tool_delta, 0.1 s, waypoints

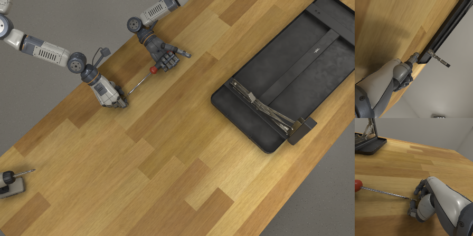R -235 1202 502, 42 90 12, 42 -7 -91, 9, tips 18 30 106, 18 65 108, 7 44 74, -10 40 66, -21 39 59. L -36 1114 598, 47 -44 -77, -49 -85 19, 0, tips 66 -95 80, 22 -36 65, 5 -33 66, -12 -32 66, -28 -38 70. Camera 1205, -3 94 33, 100 3 0

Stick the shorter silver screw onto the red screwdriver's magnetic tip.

R499499500500499501501t500499500i500500500m500500499r500500500l500500500 L494501501500500500500t498499500i500497494m500496493r501499496l500499499
